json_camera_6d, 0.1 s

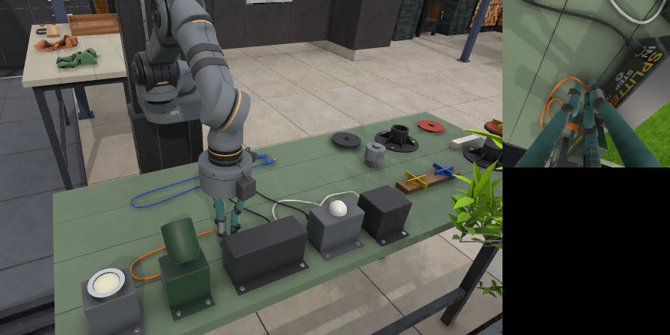R -55 148 739, -3 84 54, 98 -8 18, 18. Base. Camera 1391, 4 -83 -55
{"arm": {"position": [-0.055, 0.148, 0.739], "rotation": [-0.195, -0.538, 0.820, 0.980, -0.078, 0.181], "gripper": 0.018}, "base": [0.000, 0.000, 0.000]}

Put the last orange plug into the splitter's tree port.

{"arm": {"position": [-0.052, 0.152, 0.733], "rotation": [-0.194, -0.534, 0.823, 0.981, -0.082, 0.178], "gripper": 0.000}, "base": [0.000, 0.000, 0.000]}
